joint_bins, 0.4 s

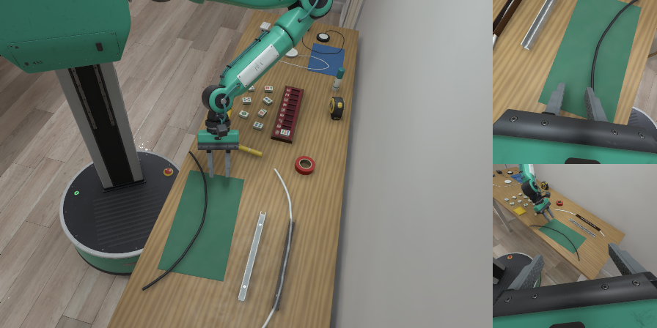R joints 55 40 -28 102 -71 86 -58, 578 -158 1224, -2 85 -53, 94 19 28, 110. L joints 48 77 -97 135 10 -51 -112, 402 307 867, 55 -13 -82, -33 -94 -7, 34. Torso joints 718. Camera 978 116 1695, -56 26 -79, 34 94 8

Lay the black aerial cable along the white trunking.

127 128 128 128 128 128 128 255 117 110 122 133 109 104 166 79 129
